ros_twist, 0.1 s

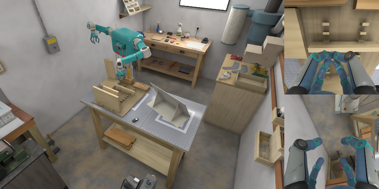R 309 -279 1318, -1 -1 -100, 72 70 -1, 56, tips 0 -34 123, 35 0 123, 0 35 123, -34 0 123. L 402 405 1110, -2 3 -100, -88 47 3, 2, tips 0 9 122, 6 0 122, 0 -7 122, -9 0 122. Base. Camera 1228 1671 2123, -52 -58 -63, -75 67 0

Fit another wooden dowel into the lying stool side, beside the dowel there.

right_twist: {linear: {x: 0.000, y: 0.000, z: 0.000}, angular: {x: 0.00, y: 0.00, z: 0.00}}
right_gripper: {position: 0.056}
right_thumb: {thumb_x: 0.000, thumb_y: 0.000, thumb_z: 0.000}
right_index: {index_x: 0.000, index_y: 0.000, index_z: 0.000}
right_middle: {middle_x: 0.000, middle_y: 0.000, middle_z: 0.000}
right_ring: {ring_x: 0.000, ring_y: 0.000, ring_z: 0.000}
left_twist: {linear: {x: 0.173, y: -0.163, z: -0.027}, angular: {x: 0.02, y: 0.00, z: 0.00}}
left_gripper: {position: 0.000}
left_thumb: {thumb_x: 0.000, thumb_y: 0.000, thumb_z: 0.000}
left_index: {index_x: 0.000, index_y: 0.000, index_z: 0.000}
left_middle: {middle_x: 0.000, middle_y: 0.000, middle_z: 0.000}
left_ring: {ring_x: 0.000, ring_y: 0.000, ring_z: 0.000}
cmd_vel: {linear: {x: 0.000, y: 0.000}, angular: {z: 0.00}}
